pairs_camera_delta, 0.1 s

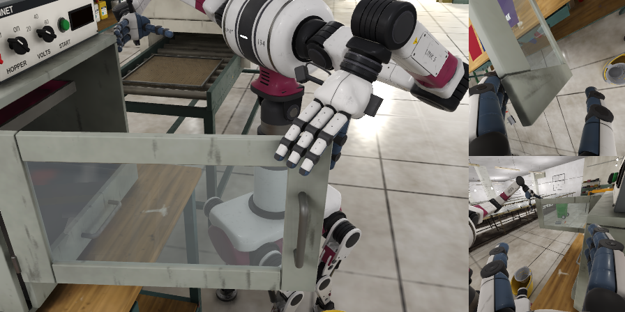R -259 -340 1239, 40 51 -76, -92 22 -33, 126, tips 0 -75 145, 23 74 147, 0 74 147, -23 74 147. L 129 6 702, -40 89 22, 54 4 84, 126, tips 0 76 145, 23 -74 146, 0 -74 147, -23 -74 147. Camera 742, 0 -87 -49

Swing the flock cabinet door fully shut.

R: position x=+0 y=+0 z=+0 rotation rx=+0.0 ry=+0.0 rz=+0.0 | L: position x=+7 y=-26 z=+47 rotation rx=+1.0 ry=+4.4 rz=+1.3 index index_x=+0 index_y=+1 index_z=+0
